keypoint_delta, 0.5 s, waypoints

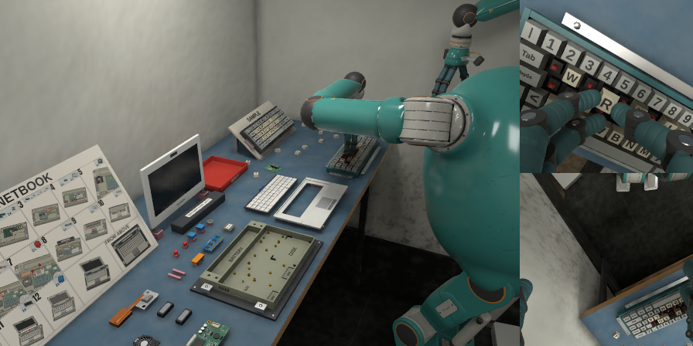R 606 448 1388, 0 100 0, -81 0 -58, 126, tips 0 -75 146, 12 74 147, -12 74 147. L 299 655 1427, -1 100 -1, 0 1 100, 5, tips 0 13 145, 12 -13 147, -12 -7 146. Base. Camera 710, -1 46 89, 100 2 0

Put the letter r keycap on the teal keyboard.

R500500500 L500510500503500508498500491t500505499i500495499m500495500 B500500500
